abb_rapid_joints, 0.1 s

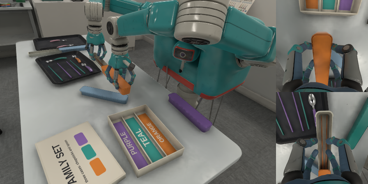R joints 86 72 -69 119 95 -95 -67, 413 -281 110, 0 -13 -99, -69 71 -9, 34, tips 0 -24 123, 23 0 123, 0 24 123, -23 0 123. L joints 115 25 -92 92 -69 73 130, 406 -25 98, -1 0 -100, 71 70 -1, 57, tips 0 35 123, 35 0 122, 0 -35 122, -35 0 122. Torso joints 299. Base. Camera 663 496 455, -45 -68 -57, -85 52 6
T_ROB_R: MoveAbsJ [85.8,71.6,-69.1,119.4,95.5,-95.4,-67.4], vmax, fine, tool0;
T_ROB_R: g_MoveTo 33.9;
T_ROB_R: Set_thumb [0.0,-23.7,123.5];
T_ROB_R: Set_index [23.1,0.0,122.6];
T_ROB_R: Set_middle [0.0,23.6,122.8];
T_ROB_R: Set_ring [-23.5,0.0,122.7];
T_ROB_L: MoveAbsJ [114.6,25.2,-92.5,92.3,-69.0,72.6,129.9], vmax, fine, tool0;
T_ROB_L: g_MoveTo 56.6;
T_ROB_L: Set_thumb [0.0,34.9,122.6];
T_ROB_L: Set_index [35.3,0.0,122.1];
T_ROB_L: Set_middle [0.0,-35.1,122.1];
T_ROB_L: Set_ring [-35.3,0.0,122.2];
Set_torso [299.3];
Set_base [0.0,0.0,0.0];

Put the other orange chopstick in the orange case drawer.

T_ROB_R: MoveAbsJ [86.1,71.7,-68.9,119.4,95.8,-95.7,-67.4], vmax, fine, tool0;
T_ROB_R: g_MoveTo 35.0;
T_ROB_R: Set_thumb [0.0,-24.1,123.5];
T_ROB_R: Set_index [24.1,0.0,123.1];
T_ROB_R: Set_middle [0.0,25.0,123.1];
T_ROB_R: Set_ring [-24.8,0.0,123.3];
T_ROB_L: MoveAbsJ [114.6,25.3,-92.4,92.5,-69.0,72.4,129.9], vmax, fine, tool0;
T_ROB_L: g_MoveTo 41.9;
T_ROB_L: Set_thumb [0.0,9.3,112.7];
T_ROB_L: Set_index [-2.7,-3.0,103.2];
T_ROB_L: Set_middle [2.0,1.9,103.7];
T_ROB_L: Set_ring [1.7,-3.0,104.2];
